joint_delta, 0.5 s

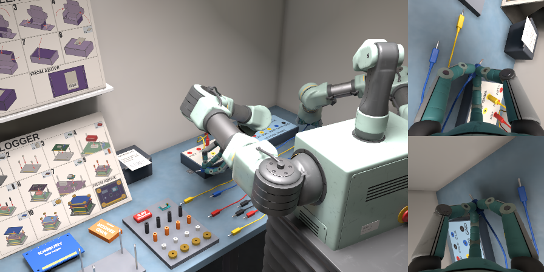R joints 94 40 -114 84 74 -82 -56, 673 -381 69, 51 -43 -75, -56 49 -66, 6, tips 0 -8 142, 13 3 144, -11 3 143. L joints 98 4 -120 87 119 -120 12, 550 129 69, 24 62 -75, 26 70 67, 5, tips 0 8 142, 11 -4 144, -12 -4 144. Torso joints 369. Base. Camera -603 701 910, 78 -38 -49, -44 -90 0

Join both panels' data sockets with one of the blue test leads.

R524514541496575498591494t500501499i488499494m510497495 L525522559480508543531495t500499500i484502492m515502493 T499
